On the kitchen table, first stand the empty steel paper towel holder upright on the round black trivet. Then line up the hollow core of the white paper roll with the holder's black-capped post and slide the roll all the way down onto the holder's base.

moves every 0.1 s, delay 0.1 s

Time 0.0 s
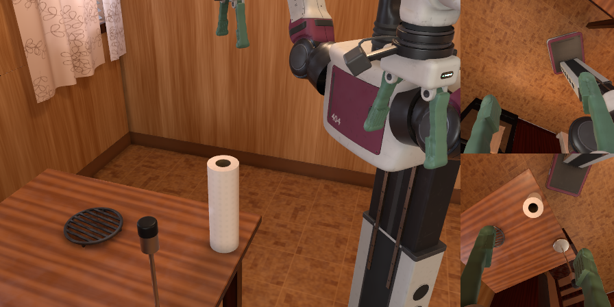C531 R504578512500600500540500408100e544531556 L559578383500600500460500592100e618532383

hold
R500503500 L500503500
R500510500e500509500 L500510500e500509499
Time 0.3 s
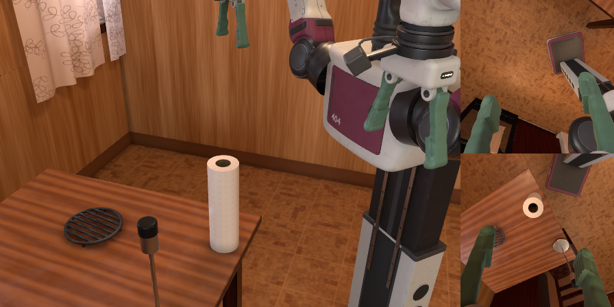C531 R504578512500600500540500408100e544531556 L559579383500600500460500592100e618533383

R500517500e500518500 L500517500e500518500
R500520500e500521500 L500520500e500521501
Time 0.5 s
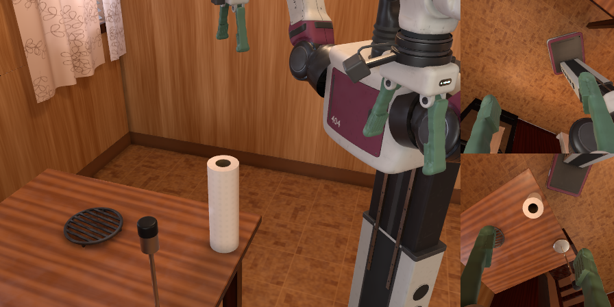C531 R504582512500600500540500408100e544535556 L559583383500600500460500592100e618537383

R500518500e501520499 L500518500e500520501
R500512500e501514499 L500512500e500514502
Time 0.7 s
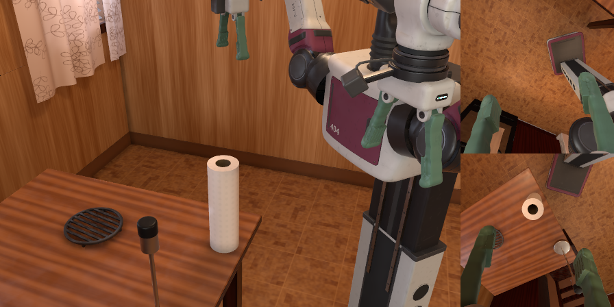C531 R504587512500600500540500408100e544539556 L559587383500600500460500592100e618541383

hold
hold
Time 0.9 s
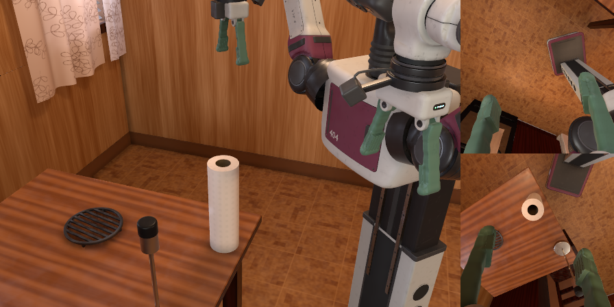C531 R504588512500600500540500408100e544541556 L559588383500600500460500592100e618542383

hold
R500501500 L500501500
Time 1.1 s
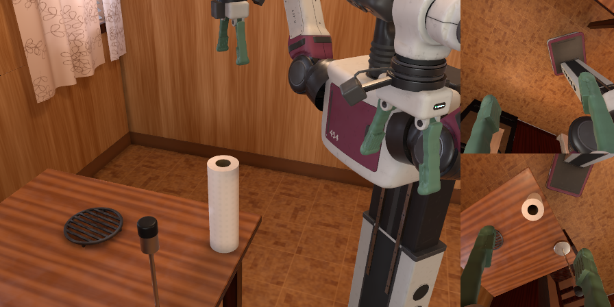C531 R504588512500600500540500408100e544540556 L559588383500600500460500592100e618542383

hold
R499500501500501500500
R497500503499503500500
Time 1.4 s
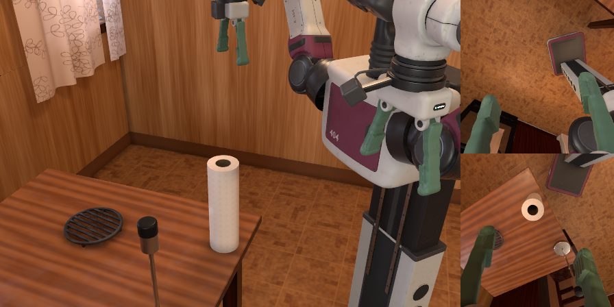C531 R504588512500600500540500408100e544541556 L559588383500600500460500592100e618542383

R493500505496506501500
R487501508493510502500
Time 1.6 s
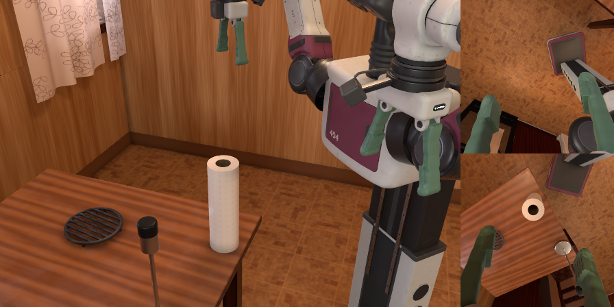C531 R503588513500600499537499407100e543543559 L559588383500600500460500592100e618542383

R481505510490514501500
R476511510486517498500
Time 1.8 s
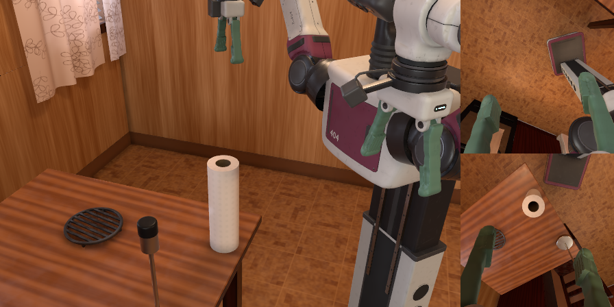C531 R500588515498600492528493404100e539548564 L559588383500600500460500592100e618542383

R472517505482517495500
R471524496479514492500
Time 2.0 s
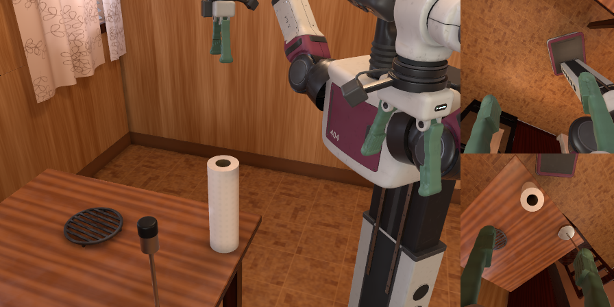C531 R494591517498598480515481403100e531559571 L559588383500600500460500592100e618542383

R474527488478511490500
R478526483478508489500
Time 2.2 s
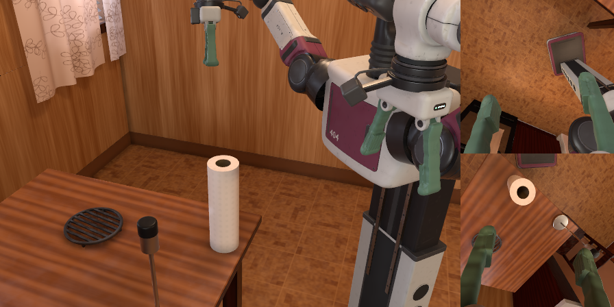C531 R488597515502593463503463407100e523572576 L559588383500600500460500592100e618542383

R481525480478506489500e473558505
R481525476477507488500e470567498
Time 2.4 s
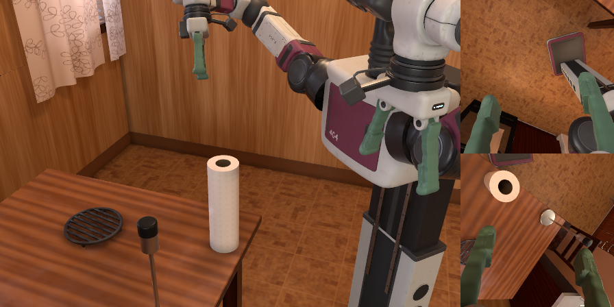C531 R483603512508585448494448415100e517585577 L558588383500600500460500592100e618543383

R477526472476508487500e473571490
R473526469476508486500e477570481
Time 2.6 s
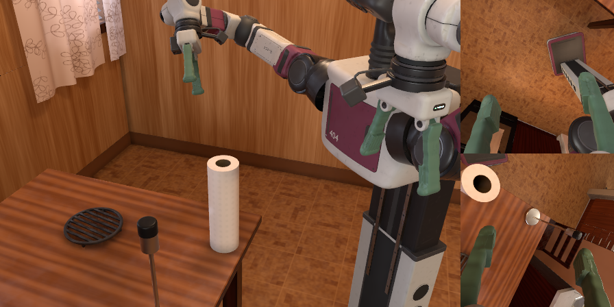C531 R479609506512573432484434426100e511601575 L559588383500600500460500592100e618543383

R471525467478510485500
R470524466481511483500
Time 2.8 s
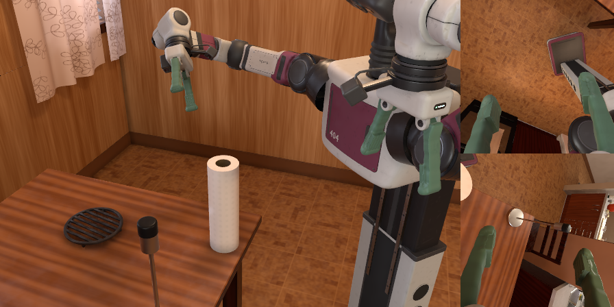C531 R472614499515557419472424441100e506616570 L559588383500600500460500592100e618543383

R470523465485511483500
R472522463490510483500
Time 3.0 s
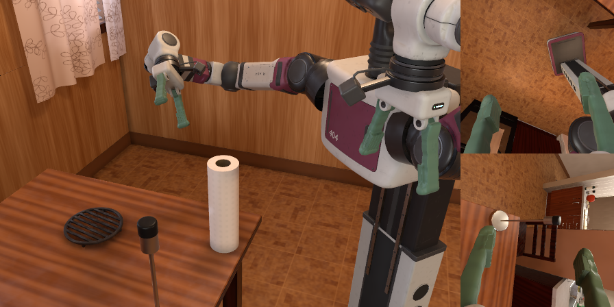C531 R465620492515543411457422455100e503628561 L558588383500600500460500592100e618543383

R474521461494509482500
R477520459498508481500
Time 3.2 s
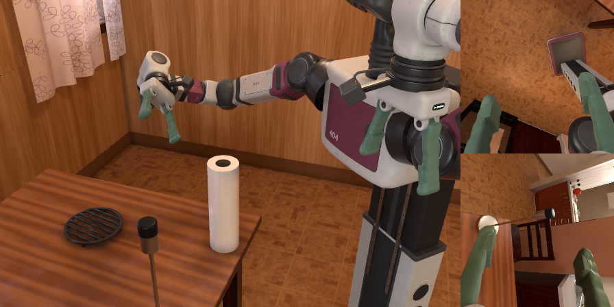C531 R459625483514535407443426464100e499635551 L559588383500600500460500592100e618543383

R481519457500506480500
R486518455503504480500
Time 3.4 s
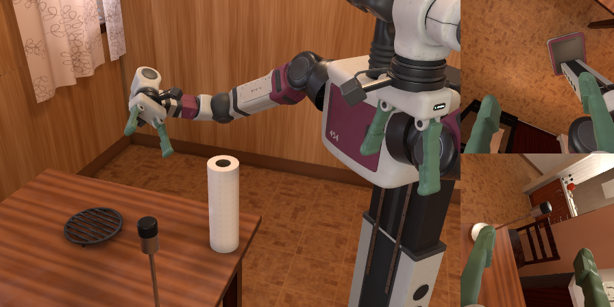C531 R454629474515531406431436468100e496638540 L559588383500600500460500592100e618542383

R490517453507503480500
R496514452510502480500
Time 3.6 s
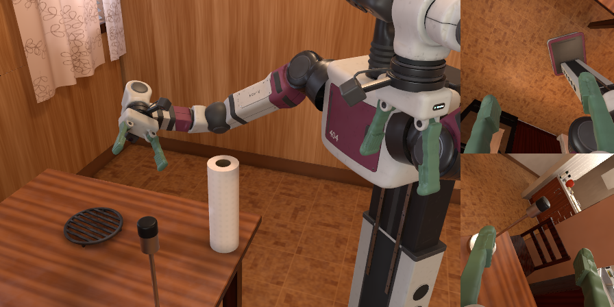C531 R451633463518531407420449468100e493638530 L558588383500600500460500592100e618542383

R501512452511501481500
R506511456513500482500
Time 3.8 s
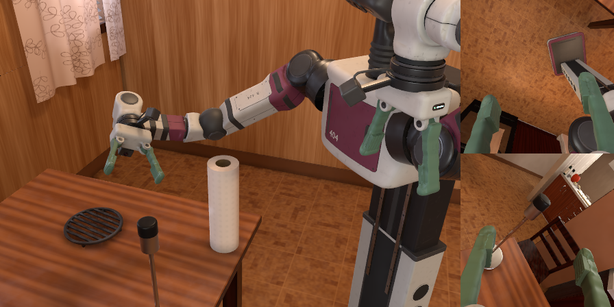C531 R451637452523534409413464465100e490637519 L558588383500600500460500592100e618542383

R509509461514499484500
R510506469512499488500
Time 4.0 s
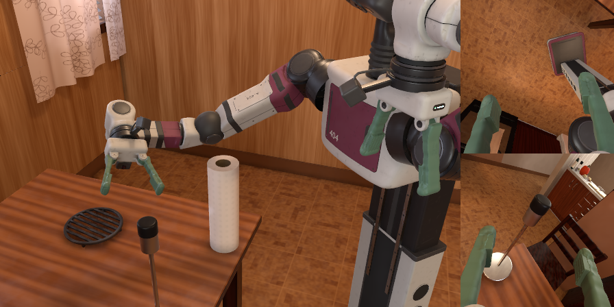C531 R452639442529539413410481462100e488633511 L559588383500600500460500592100e618542383

R510504477510499491500
R507502486508499493500
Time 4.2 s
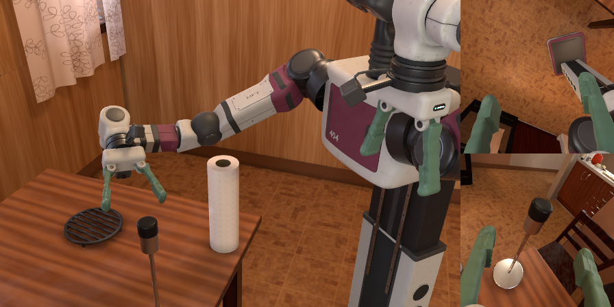C531 R455640435533543416409492459100e488631505 L559588383500600500460500592100e618542383

R504501492505500496500
R502501496
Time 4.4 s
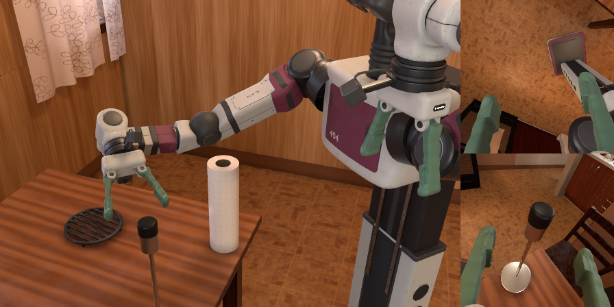C531 R456641433536546419409499459100e487629503 L559588383500600500460500592100e618542383

R501500499501500500500
hold
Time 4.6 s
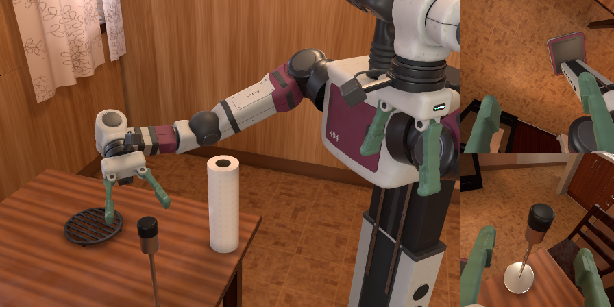C531 R456641432536547419409500459100e487629503 L559588383500600500460500592100e618542383

hold
R502502496500500500465
